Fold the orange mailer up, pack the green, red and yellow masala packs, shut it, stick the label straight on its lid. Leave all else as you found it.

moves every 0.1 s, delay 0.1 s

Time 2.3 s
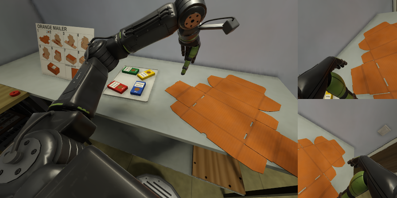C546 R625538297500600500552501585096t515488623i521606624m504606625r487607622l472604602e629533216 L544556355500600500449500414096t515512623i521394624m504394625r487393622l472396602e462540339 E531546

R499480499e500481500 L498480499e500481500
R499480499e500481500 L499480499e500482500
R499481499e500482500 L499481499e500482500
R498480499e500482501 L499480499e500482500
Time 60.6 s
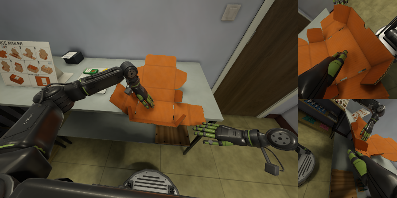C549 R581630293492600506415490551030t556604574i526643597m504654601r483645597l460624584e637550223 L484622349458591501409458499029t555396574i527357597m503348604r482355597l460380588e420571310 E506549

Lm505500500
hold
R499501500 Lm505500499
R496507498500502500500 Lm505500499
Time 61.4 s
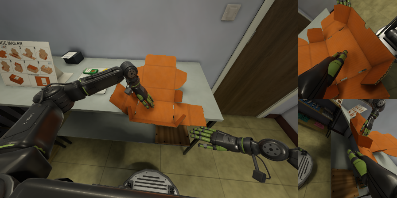C549 R576642291489599508422487561030t556604574i526643597m505654602r483645597l460624584e638554225 L484622349459591501409459499029t555396574i527357597m504348604r482355597l460379588e420571310 E506549

R489520512502507501500 Lm505498495
R495509522 Lm505497494
R499501527500501500500 Lm504497494
R501495526 Lm503499496
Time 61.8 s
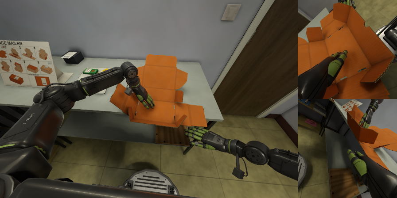C549 R573648298489599510426485565030t556604574i526643597m505654602r483645597l460624584e637561229 L483623348458591501409458499031t555396574i527357597m506344598r482355597l460379588e420571310 E506549

R501489521l500499500 Lm502501500
R501479511500499499500 Lm502503503l500501501
R500471503500498499500r500501499 Lm501503505l500498497
R498467501499496498500m499500500r499500500l500500501 Lm501504506
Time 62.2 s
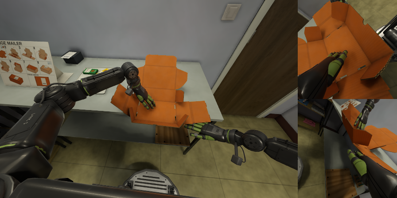C549 R573640305489599509425486564029t556604574i526643597m505653603r483645597l460623584e637562231 L484623348457590500410457500032t555396574i527357597m506343594r482355597l461381590e420571310 E506549

R496466504498494498500m499501499r500499500l500500501 Lm501504507
R494468513499491498500r500499500 Lm501505507
R491472520500488498500 Lm501505507
R485477525500488500500r500501500l500499500e495514529 Lm502508510
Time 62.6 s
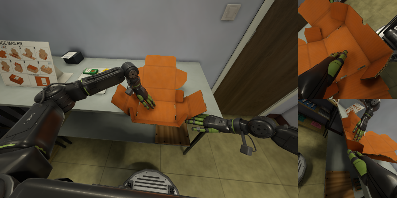C549 R571627310492600506416490554028t556604574i527641599m504651604r482645597l460622587e636563235 L484623348457590501410457500031t555396574i527357597m504343596r482355597l461379588e420571310 E506549

R482483527500489500500i500503497l500499500e493515534 Lm502506508
R479488524500491500500i499504496e491514534 Lm502506508
R478493519500493500500r500500499l499503496 Lm502506507
R479497515500495499500i500499500r500499500 Lm501507508
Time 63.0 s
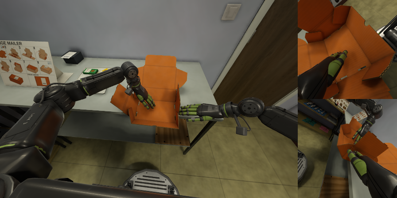C549 R563621320491600504410490542029t556604574i526645596m504650606r482645598l461619590e633568249 L484622348458591501409458500031t555396574i527357597m505344598r482355597l461379588e420571310 E506549

R481499511499497498500i500499501 Lm501507508
R483501508499498498500m500504495r500499500 L497504497m501507509
R486503507r500499500 Lm502504506
R490503504500499499500m500505493r500503496 Lm502506507
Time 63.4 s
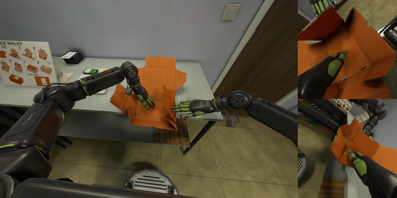C549 R558621323493600503408492538028t556604574i527644596m504650606r483641602l460621588e630571255 L484622348458591501409458500030t555396574i527357597m504346601r482355597l461379588e420571310 E506549

R494502501m500506492
Lm502505506
R498501499m501503496 Lm501507507
R501500497499500500500m501503496
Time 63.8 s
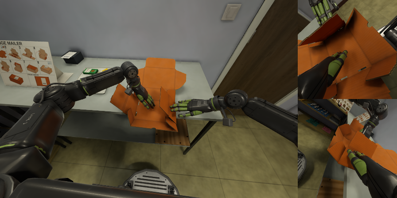C549 R556621324493600503408493538030t556604574i527644597m504654599r483642602l460621588e629572257 L484622348458591501409458500030t555396574i527357597m504345601r482355597l461379588e420571310 E506549

R506500494500501500500m501501499
R515500488500503501500 Lm502507508
R522501482500504501500l500499501 Ll500501501
R525504476500507501500m502500501l500502497 Ll499498497
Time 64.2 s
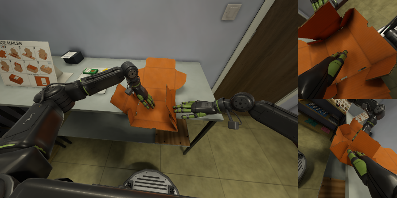C549 R563621320491600504410491542031t556604574i527644597m504656598r483642602l460621588e633569249 L484622348458591501409458500030t555396574i527357597m504346601r482355597l461379588e420571310 E506549

R525507472500509500500m502500501
R522506467500508499500m501499502 Lm502508508
R519503462499506498500m500498503
R515497458498503497500m499498503
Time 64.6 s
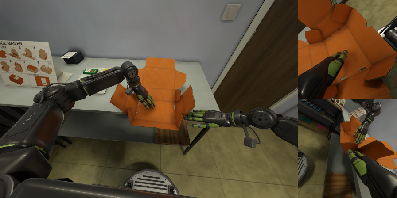C549 R573624306493600505415491553031t556604574i527644597m505655600r483642602l461621588e637558232 L484622348458591501409458500030t555396574i527357597m504346601r482355597l460379588e420571310 E506549

R511492458497501496500m499498502 Ll500498497
R507491466 Lm502508508
R504494478498500498500
R501497489 Lm502508509
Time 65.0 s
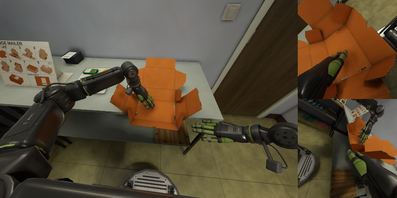C549 R577621292496600502416496554030t556604574i527644597m504653602r483642602l461621588e637548221 L484622348458591501409458500030t555396574i527357597m504346601r482355597l461380588e420571310 E506549

hold
hold
hold
R500497500500499500500 L497505501
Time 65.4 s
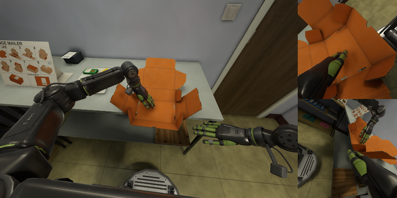C549 R578621290497600501416497554030t556604574i527644597m504653602r483642602l461621588e637546219 L484622348458591501409458500030t555396574i527357597m504346602r482355597l461380588e420571310 E506549

R501495500500498500500 L497505505
R503492499500497500500 L498505512
R504489499500496500500 L499505517m498508508
R504488500500495499500 L499504518m496508508
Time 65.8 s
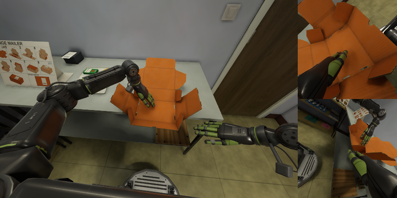C549 R579618290497600502413496550030t556604574i527644597m504653602r483642602l461621588e637545218 L485622353458591501409458501029t555396574i527357597m513347602r482355597l461380588e424571312 E506549

R504487500500494499500 L499501516m494507508
R504486501500495500500 L499497510m493507507
R503484502500496500500l500499501 L499493504m491506506
R502482504499496499500l499502497 L499490500m492505505
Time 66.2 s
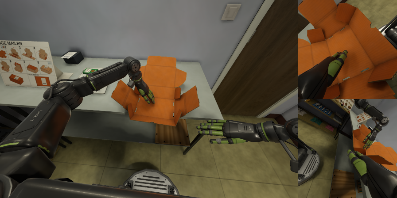C549 R581612290497600502410497543030t556604574i527644597m504653602r483642602l461621588e636544216 L485620357456590500410456501027t555396574i527357597m508352608r482355597l461379588e427569313 E506549

R502480506499497498500 L500487497m492502502
R502479509499498498500 L500482494501499500500m497495495
R502478509499498498500 L498478490501497499500m501493493
R501478510499498498500 L494472483500495497500m503493493
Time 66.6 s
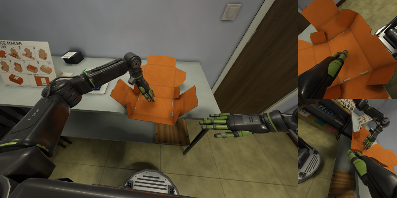C549 R582603294500600500408500539030t556604574i527644597m504653602r483642601l460621588e637546219 L485613355456590500410456499028t555396574i527357597m502350606r482355597l461379588e425567313 E506549

R501478510499498497500 L492466476500494494500
R501478510500498497500 L489464470500491493500
R501477510500498498500 L488466465501488493500e466490486
R501477510499498498500 L487472458501483492500
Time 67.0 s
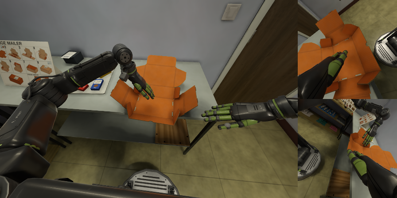C549 R583593298503600499407503536030t556604574i527644597m504653602r483642601l460621588e637551226 L482599342465594496407465486029t555396574i527357597m504347602r482355597l461379588e413563308 E506549

R501478510499498498500 L487478453501478492500
R501479510499498498500 L489484452502476492500
R501480509499498498500 L491487456502477493500
R501485506500499498500 L494492469501483495500
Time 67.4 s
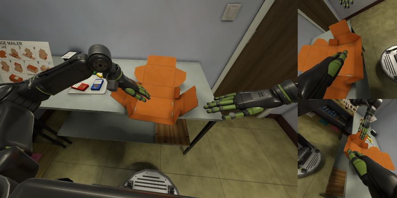C549 R584585302505600498406505533030t556604574i527644597m504653602r483642601l460621588e637554232 L478592325477597491412476458029t555396574i527357597m504347602r482355597l461379588e400562300 E506549

R500491504 L497495482500490497500
R500495502500500499500 L499497492
Rl500502497 Ll500501501
Ll499498497
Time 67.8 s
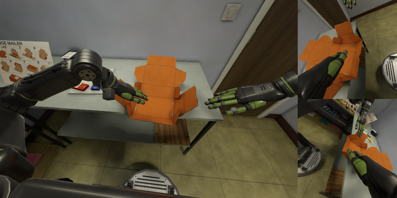C549 R584582304507600498406507533030t556604574i527644597m504653602r483642601l460621588e637555237 L478591318483598489418479447029t555396574i527357597m504347602r482355597l461379588e395561296 E506549

Rl500499501
Rl499502497
hold
R499499498 L498499499
Rl500503496 L498499498l500498497
R499499498 L498499498
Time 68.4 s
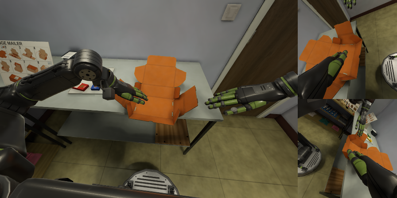C549 R584582304507600498406507533030t556604574i527644597m504653602r483642601l460620589e637555237 L477591318482598489418479447029t555396574i527357597m504347602r482355597l460379588e395561296 E506549

hold
hold
Rr500499500
Rr499503496 Lt503502501i499501502
Lt519519511i498509510m500506506r501502503l500501500
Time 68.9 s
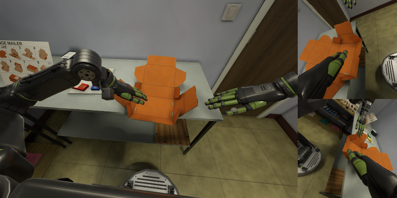C549 R584582304507600498406507533030t556604574i527644597m504653602r483640603l461621588e637555237 L477591318482598489418479447029t555396574i527357597m504347602r482355597l461380588e395561296 E506549

Lt522547530i496522520m500517514r502510510l501501501
Lt501576544i495532523m500531520r503522518l505505506
Rr500503496 Lt458591541i496524516m500538517r504527518l508507507
Lt445574524i498517509m500527510r503520512l508509508
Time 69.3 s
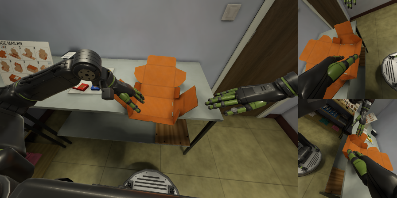C549 R584582304507600498406507533030t556604574i527644597m504653602r482642601l461621588e637555237 L477591318482598489418479447059t573451610i522383619m504370619r485370611l464384593e395561296 E506549

Lt453545506m500514504r502515507
Lt479521497m500507501r501511504l503504503
Lt489508498m500504500l502504503
Rt503499501i500498502r500501498l500499500
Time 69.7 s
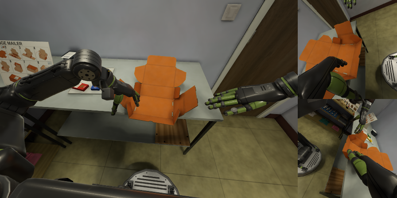C549 R584582304507600498406507533030t556604574i527644597m504653602r483642601l461621588e637555237 L477591318482598489418479447096t520510624i521396625m504392626r487390621l471394601e395561296 E506549

Rt519481511i498490510m500494506
Rt521453530i497482517m500479516r501496504l501500500
Rt500424544i495468523m500469520r503481513l504496504
Rt457408541i496475517m500468515r504473516l508491508
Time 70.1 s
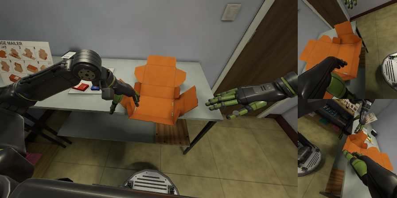C549 R584582304507600498406507533038t572588585i525635606m504646608r483639604l461618591e637555237 L477591318482598489418479447096t516512623i521396625m504393626r487393621l472395602e395561296 E506549

Rt445426523m500476509r503476513l509488510
Rt455460507i499491504m500484504
Rt480479497m500490502r501492502l503495504
Rt490491497
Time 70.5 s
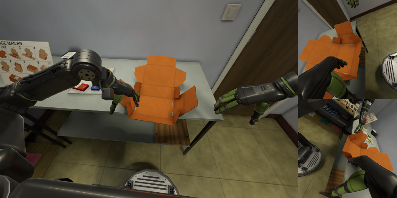C549 R584582304507600498406507533096t523495625i521608623m504610625r487612621l471606601e637555237 L477591318482598489418479447096t516512623i521396625m504393626r487393621l472395602e395561296 E506549

Rt494495498
Rr500499500
hold
hold
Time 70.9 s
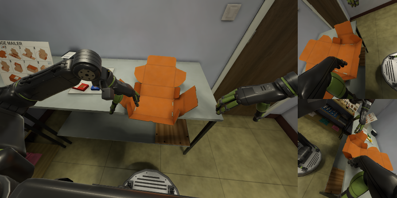C549 R584582304507600498406507533096t515488623i521606624m504606625r487607621l472603603e637555237 L477591318482598489418479447096t516512623i521396625m504393626r487393621l472395602e395561296 E506549

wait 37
R495498503501498501500t500504501i500496501m500498500r500497500l500498501 L501501499500498500500t500496501i500502501m500503500r500504500l500502501
R491498508501497502500t500517502i500483502m500488500r500487500l500490505 L502503498501495499500t499484502i500512501m500512500r500513500l500509505
R485497515502496503500t500517501i500484501r500487500l500490505e497506520 L504505498502492499500t499484501r500513500
R480497521503494504500t500514500i500487500m499489500r500487500l500489504 L506507498502489498500t500487500i500511500m500511500r500513500
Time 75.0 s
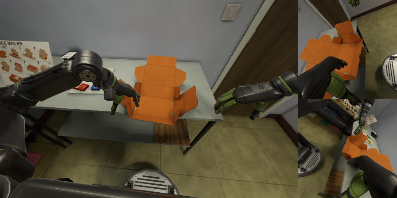C549 R582582307505600499405505530085t515497625i521596626m505600626r488599621l472597606e636557242 L478592317484598489420480443086t515503625i521403626m504400626r487401621l472400605e395562296 E506549

R477497525504492505500t500510500i500490500m499488500r500487500l500489502 L508508497503488498500t500492499i500509499m500511499r500513500l501509503
R475497526505492506500t500514500i500488500m500488500r500487500l500489501 L508508496503487498500t500488500i500510500m500512500r500513500l501511503
R475496526505493506500t500515500i500488500m500488500r500488500l500487500 L509509496503487498500t500493500i500511500m500512500r500513500l500510502
R476496526504493505500i500488500m500488500r500488500l500490500 L509509496503487498500t500495500i500505500m500511500r500505500l500507501e508504506
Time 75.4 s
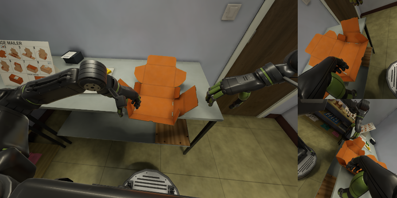C549 R571581318497600505402496519054t515514625i521581626m504585626r488583621l472583609e632562256 L482595316488599490432485428058t515489624i521416626m504415625r487417621l473412609e398564298 E506549

R476497526504492505500t500502500i500495500m500488500r500494500l500495500 L508509496503487498500t500497500i500504500m500505500r500504500l500504500
R475497526505492506500t500501500i500495500m500495500r500495500l500497500 L508509497503487498500i500504500m500504500l500504500
R475497526505493506500t500498500i500499500m500498500r500496500 L508509497503487498500t500497500l500504500
R476497526504493505500t500507499i500494499m500499499r500497500 L508509496503487498500t500493499i500504499m500503499
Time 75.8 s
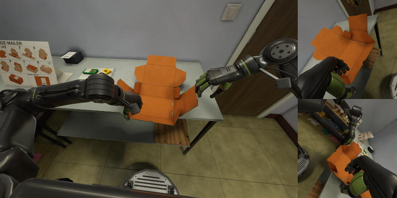C549 R562580329489599509401488508038t515520624i521573626m504574626r488575621l472575609e626565267 L486599316492599492446489417048t515485624i521421626m504422625r487422621l473418609e401566300 E506549

R480499526504494504500t500502500i500499500m500497500 L509509496503487498500t500498500i500501500m500501500
R484501526503495504500t500508499i500495499m500497499 L509509496503487498500
R491505526502497503500t500499500i500502500m500501500 L509509497503487498500
R497509526m500499500 L508509497503487498500t500501500
